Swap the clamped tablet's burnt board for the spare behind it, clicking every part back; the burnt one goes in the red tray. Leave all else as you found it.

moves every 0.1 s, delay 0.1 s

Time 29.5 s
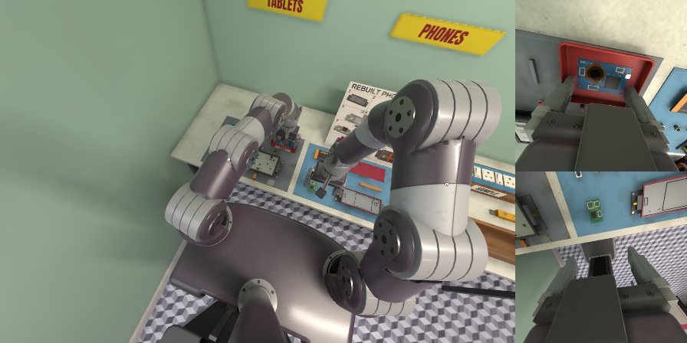C564 R554672319500600499593500464094e554549294 L531709392500600500593500463094e504605347

L498475500
L493470501
L475476506500499500500
L456486512500498500500
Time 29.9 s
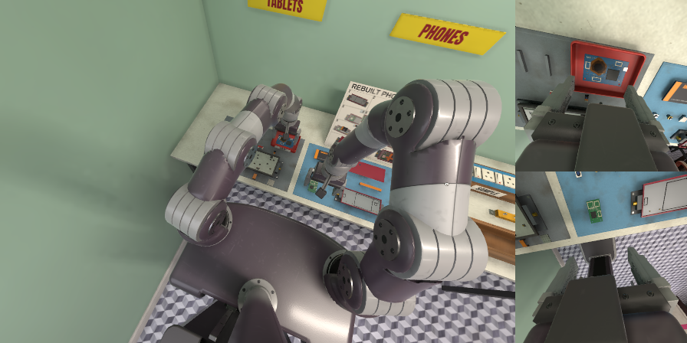C564 R554672319500600499593500464094e553549294 L529699393500600500593500463094e503597347

L443494517500497500500
L436498519500497500500
L434499519500497501500
L434499519500497501500
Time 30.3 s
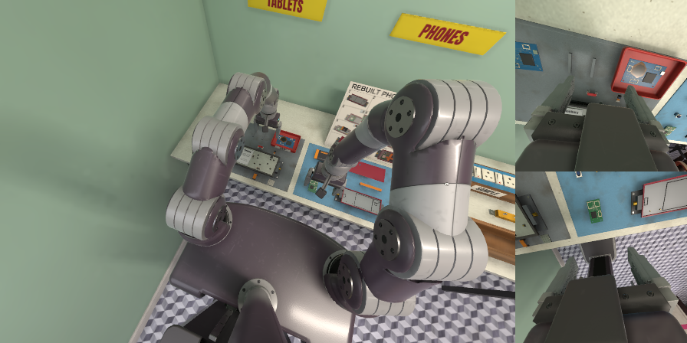C564 R555672319500600499593500464094e554549294 L505697400501600500594499467094e490591351

L435500519500497501500
L436500518500497501500
L442501517500497501500
L450504514
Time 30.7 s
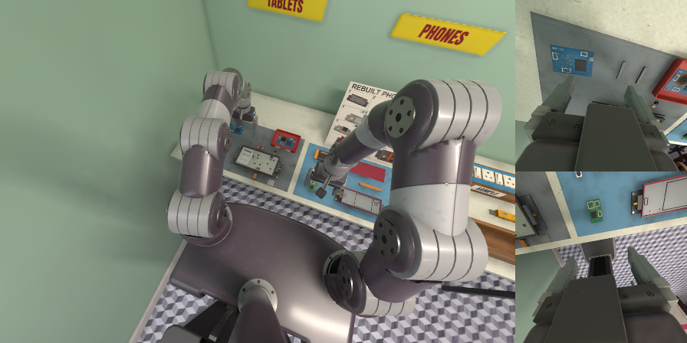C564 R555672319500600499593500464094e554549294 L479697408500600500596500471094e474593355

L467513509
L483521505501499501500
L495521501
L500514500
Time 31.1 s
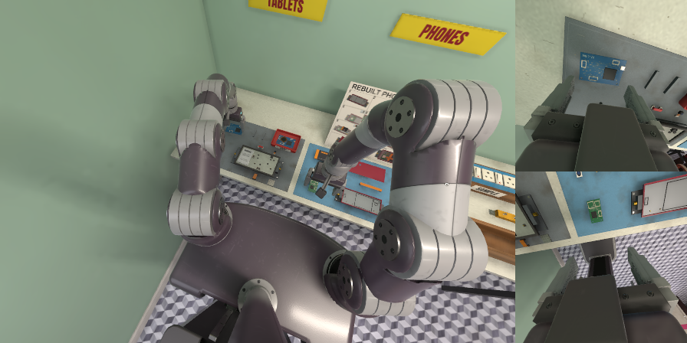C564 R555672319500600499593500464094e554549294 L467703412500600500596500473094e466601358

L501506499
hold
hold
hold
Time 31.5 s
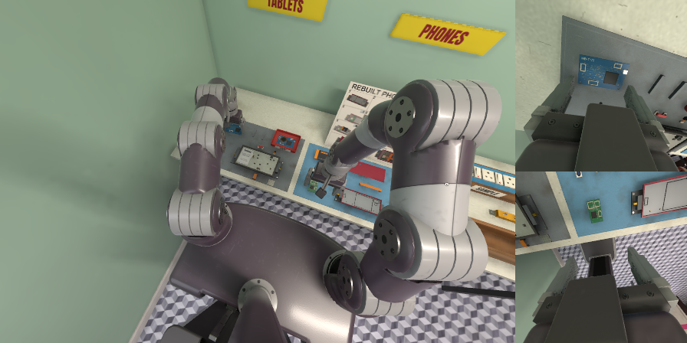C564 R555672319500600499593500464094e554549294 L467706412500600500596500473094e466604358

hold
hold
hold
L501498499
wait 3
L500504499
L500509499
L500511499
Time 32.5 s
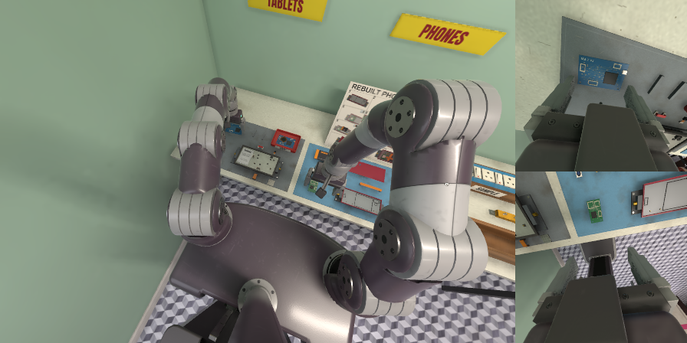C564 R555672319500600499593500464094e554549294 L467706412500600500596500473094e466605358

L500508500
L500504499
hold
hold
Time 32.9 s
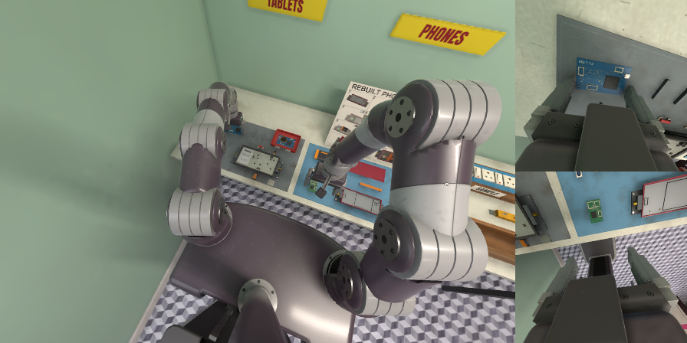C564 R555672319500600499593500464094e554549295 L467710412500600500596500473094e466609358

hold
L500501499500500500460
L500500499500500500460
L500500499501500500460
L500500499501500500490
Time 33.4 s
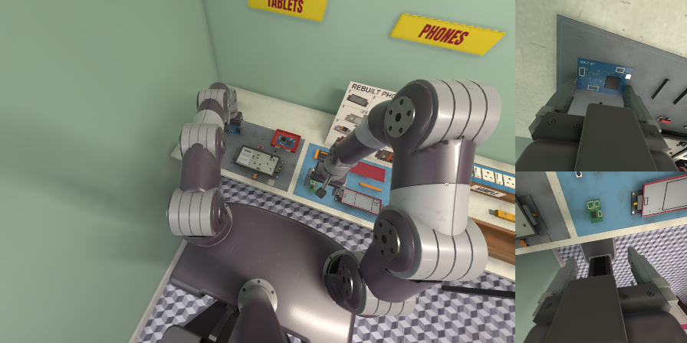C564 R555672319500600499593500464094e554549295 L467710412500600500596500473087e465609359

L500500499500500500490
L500501499500500500490
hold
hold
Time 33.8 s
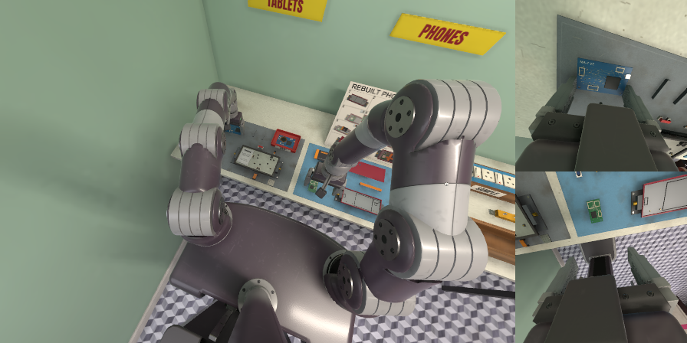C564 R555672319500600499593500464094e554549295 L467710412500600500596500473086e465609358

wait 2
L500494498
L500487498
L501475499
L503470495
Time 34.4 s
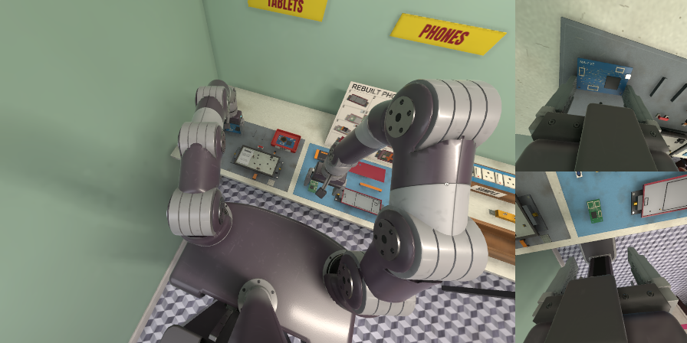C564 R555672319500600499593500464094e554549294 L467707412500600500596500473086e465606358

L511472484500501501500
L521480469
L530489457499502500500
L535495449499503499500
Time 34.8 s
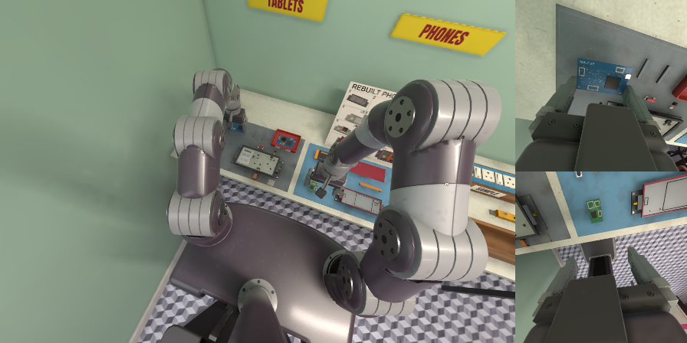C564 R555672319500600499593500464094e554549294 L471698406500600501596501472086e468592355

L537499446499503500500
L538500445499503500500
L538500446499503499500
L536499448499503499500
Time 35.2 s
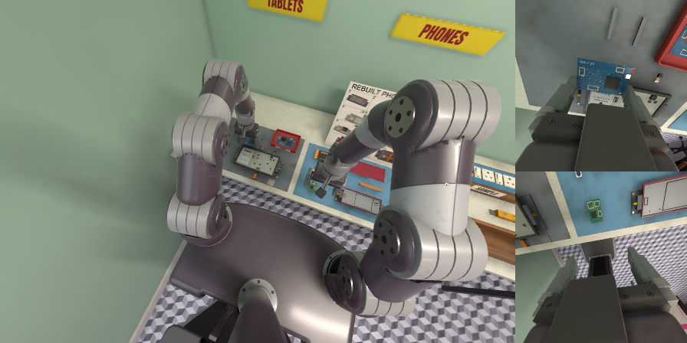C564 R555672319500600499593500464094e554549295 L487697383499600501594501467086e478580348

L532499453
L528501458499502500500
L523505467
L517508475500501499500
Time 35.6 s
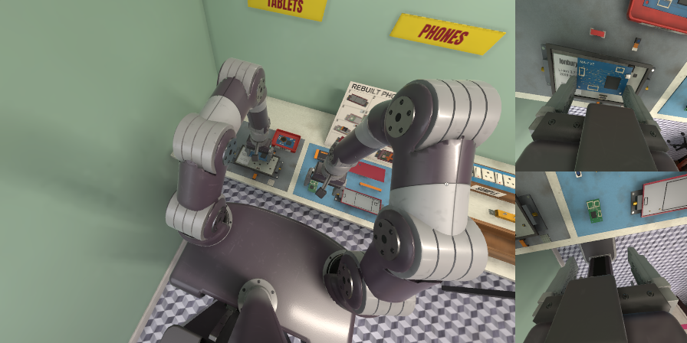C564 R555672319500600499593500464094e554549295 L500697365499600500593501464086e489575341

L510510485500501499500
L504510494
L501506499
hold
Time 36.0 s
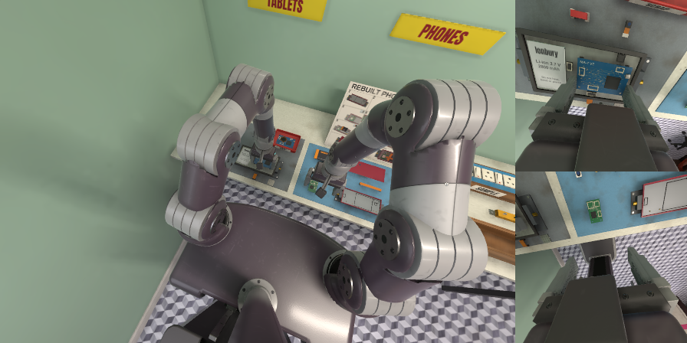C564 R555672319500600499593500464094e554549295 L503702360500600500593500463086e493578339

hold
hold
L499501499
L499502499
L499503499
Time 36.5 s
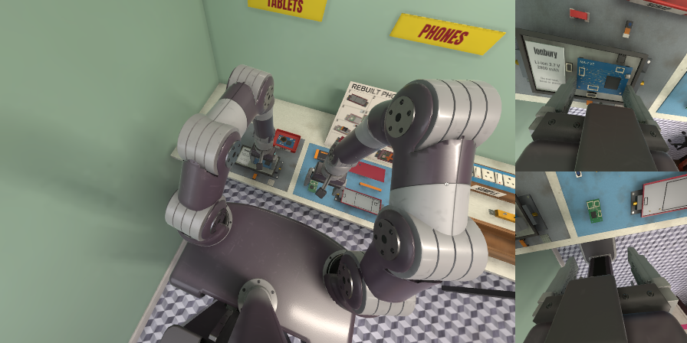C564 R555672319500600499593500464094e554549295 L503702360500600500593500463086e493578340

L500503499
L500502499
L500502499
hold
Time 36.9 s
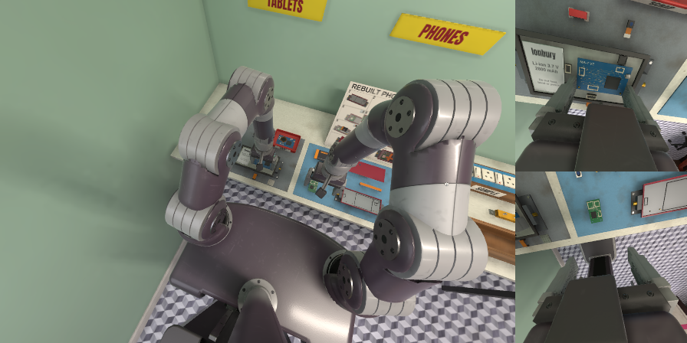C564 R555672319500600499593500464094e554549295 L503704360500600500593500464086e493579340

hold
L500500499500500500510
L499500499500500500504
hold
hold
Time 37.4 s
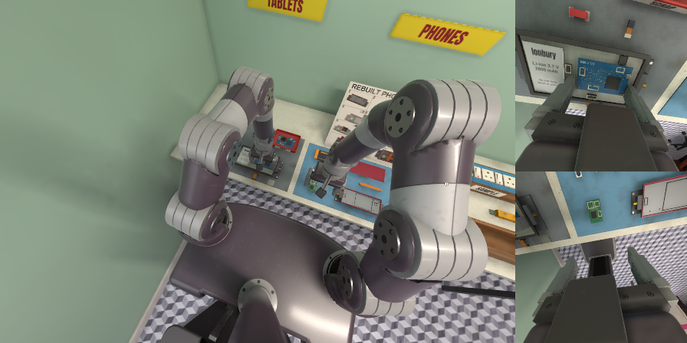C564 R555672319500600499593500464094e554549295 L503704360500600500593500464090e493580340

L501498499
L501493499
L500488498
L503485492
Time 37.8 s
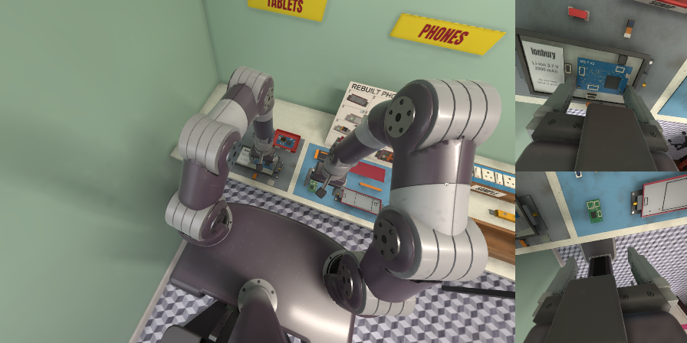C564 R555672319500600499593500464094e554549295 L503703360500600500593500464090e493579340

L507484483
L512489471
L516495463
L517502461
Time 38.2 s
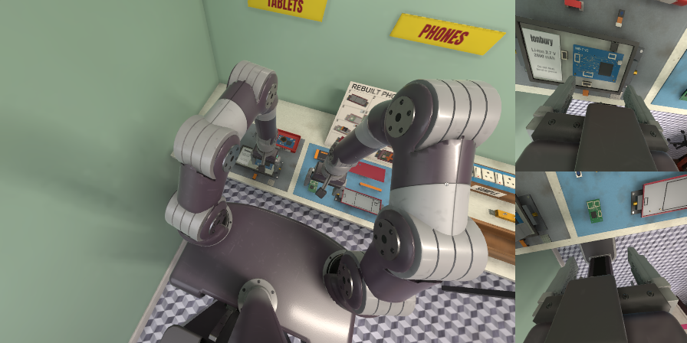C564 R555672319500600499593500464094e554549295 L506697353500600500593500464090e496573335

L515508465
L509516477
L504521489
L501518497
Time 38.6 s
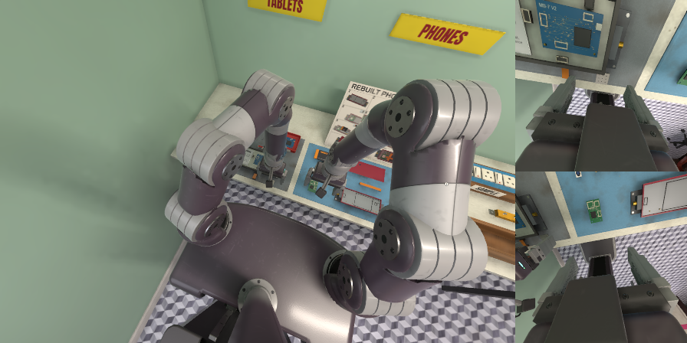C564 R554672319500600499593500464094e554549295 L511701340500600500593500464090e503575329

L500512499
hold
L499501498
hold
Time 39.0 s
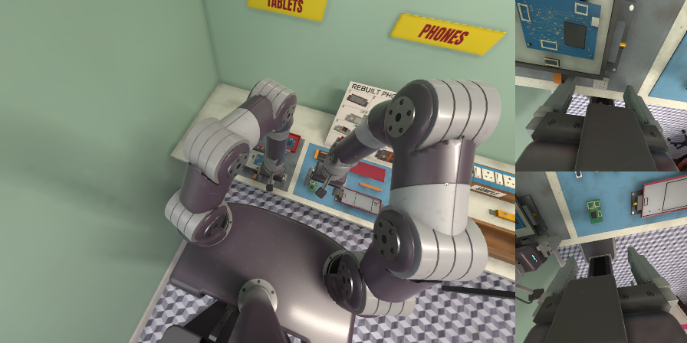C564 R555672319500600499593500464094e554549295 L512706339500600500593500464090e505580330

hold
hold
hold
L499500500
hold
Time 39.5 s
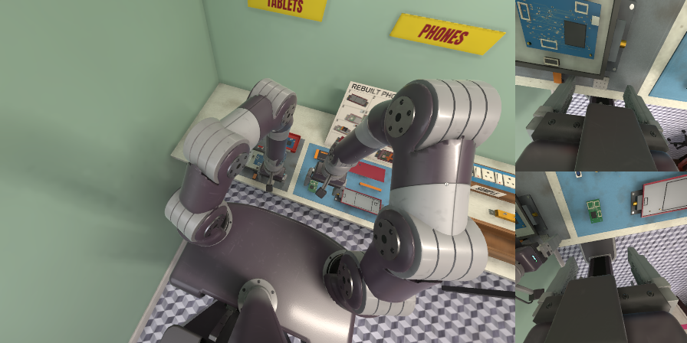C564 R555672319500600499593500464094e554549295 L512706339500600500593500464090e505580330

hold
hold
L499503499500500500460
Re500500501 L499507499500500500460e498508499
Re500500502 L500508500500500500460e498509498
